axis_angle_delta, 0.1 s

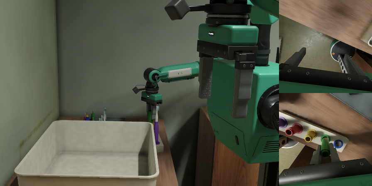R 244 -573 112, 0 0 -100, 41 -91 0, 22. L 431 488 474, 0 0 -100, 0 -100 0, 110. Base. Camera 685 968 606, -23 -95 -23, -97 23 2

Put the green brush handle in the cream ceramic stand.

right position: -0.5 -0.1 0.0; rotation: 0.09 0.98 -0.19 0.2; gripper: 1.7
left position: 0.1 0.0 0.0
base: 0.0 0.0 0.0
